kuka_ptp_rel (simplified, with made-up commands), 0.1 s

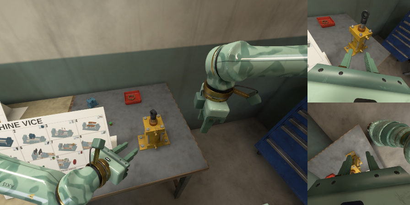R joints 111 59 -103 132 130 -103 33, 347 -231 280, 0 0 -100, -94 33 0, 42. L joints 86 33 -127 136 4 -71 -60, 367 16 174, 62 -62 -48, -70 -71 0, 36. Torso joints 399. Base. Head -13 44. Camera 127 -18 621, 71 -16 -69, -22 -98 0

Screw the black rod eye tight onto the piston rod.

END
